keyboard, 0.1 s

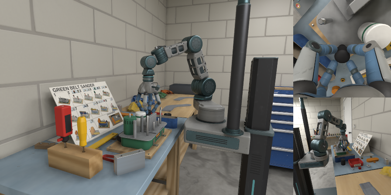R 9 244 1032, 0 100 0, -97 0 26, 39, tips 0 -29 157, 29 0 157, 0 29 157, -29 0 156. Base. Camera 370, 0 17 99, 100 -1 0

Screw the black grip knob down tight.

> r1 q12 z2
